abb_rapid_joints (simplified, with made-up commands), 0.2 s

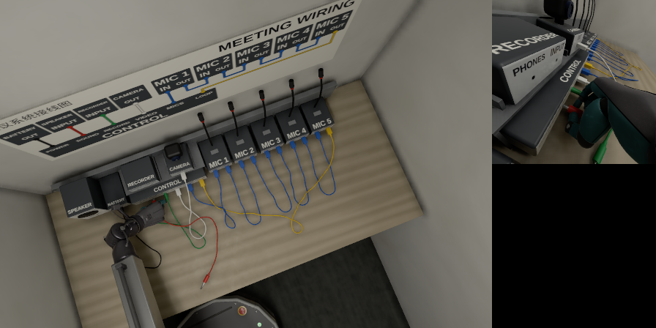R joints -3 71 231 -45 -64 121, 800 -81 13, 35 -3 -94, -5 -100 2, 0, tips 17 37 104, 19 58 103, 7 32 76, -8 29 71, -16 29 63. Torso joints 699. Base. Camera 560 -367 1404, 17 -7 -98, -42 -91 0
MoveAbsJ [-3.1,71.5,230.6,-45.3,-64.2,120.8], v10, fine, tool0;
g_MoveTo 0.0;
Set_thumb [16.8,36.6,104.2];
Set_index [19.0,57.8,102.9];
Set_middle [6.9,32.0,76.0];
Set_ring [-7.8,28.7,70.7];
Set_little [-16.3,29.0,62.7];
Set_torso [698.9];
Set_base [0.0,0.0,0.0];

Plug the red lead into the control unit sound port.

MoveAbsJ [-3.1,71.6,236.2,-45.2,-64.2,120.6], v150, fine, tool0;
Set_thumb [20.9,56.4,90.8];
Set_index [23.6,40.1,89.9];
Set_middle [6.8,32.2,76.5];
Set_ring [-8.1,28.7,69.0];
Set_little [-15.4,29.2,64.2];
Set_base [0.1,0.0,0.0];
